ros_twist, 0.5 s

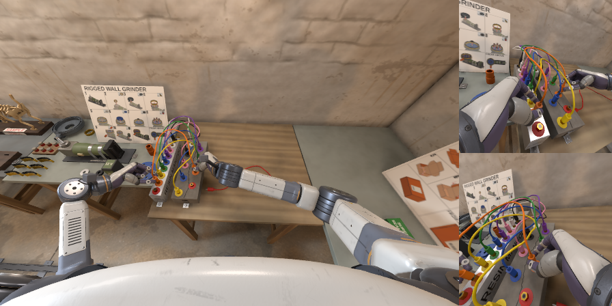R 491 148 95, 2 76 -65, 100 -4 -2, 1, tips 18 36 124, 16 60 125, 6 45 63, -10 43 56, -22 42 51. L 426 303 115, 0 -79 -61, -100 3 -5, 2, tips 15 -34 124, 16 -58 125, 7 -45 62, -10 -43 56, -22 -42 51. Base. Head 0 52. Camera 125 -1 655, 62 0 -78, 0 -100 0

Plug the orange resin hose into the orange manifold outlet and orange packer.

right_twist: {linear: {x: 0.001, y: 0.000, z: 0.021}, angular: {x: 0.00, y: 0.00, z: 0.00}}
right_gripper: {position: 0.000}
right_thumb: {thumb_x: -0.003, thumb_y: -0.004, thumb_z: 0.002}
right_index: {index_x: 0.000, index_y: 0.000, index_z: 0.000}
right_middle: {middle_x: 0.000, middle_y: 0.000, middle_z: 0.000}
right_ring: {ring_x: 0.000, ring_y: 0.000, ring_z: 0.000}
right_little: {little_x: 0.000, little_y: 0.000, little_z: 0.000}
left_twist: {linear: {x: 0.000, y: 0.000, z: 0.000}, angular: {x: 0.00, y: 0.00, z: 0.00}}
left_gripper: {position: 0.000}
left_thumb: {thumb_x: 0.002, thumb_y: -0.002, thumb_z: -0.002}
left_index: {index_x: 0.002, index_y: 0.002, index_z: -0.002}
left_middle: {middle_x: 0.000, middle_y: 0.000, middle_z: 0.000}
left_ring: {ring_x: 0.000, ring_y: 0.000, ring_z: 0.000}
left_little: {little_x: 0.000, little_y: 0.000, little_z: 0.000}
cmd_vel: {linear: {x: 0.000, y: 0.000}, angular: {z: 0.000}}
head: {pan: 0.00, tilt: 0.00}
